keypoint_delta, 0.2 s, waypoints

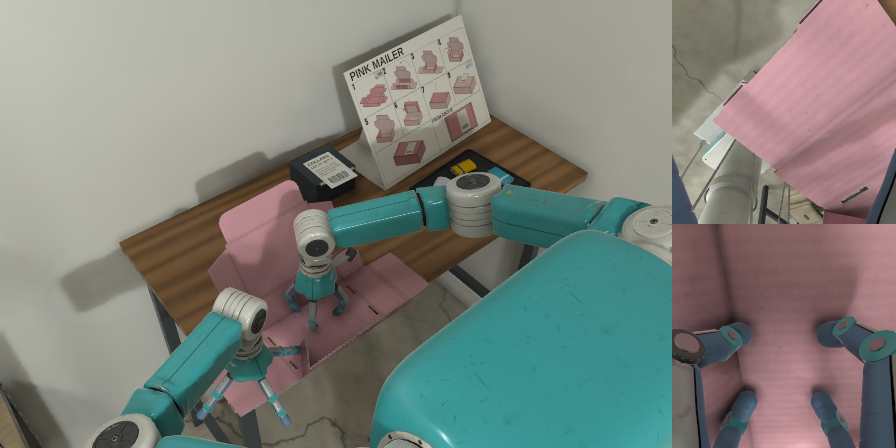R -45 1025 807, 0 100 0, -12 0 -99, 63, tips 0 -38 123, 38 0 123, 0 38 123, -38 0 123. L -157 1019 624, 0 100 0, -64 0 77, 126, tips 0 103 101, 104 0 100, 0 -104 100, -104 0 101. Base. Camera 1841, 0 70 72, 100 1 0

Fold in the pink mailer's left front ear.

R503510500498501494499500503t500500500i504500502m500499500r499500500 L521504502501501501501501501t500502498i501500498m500498498r496500495 B500500500
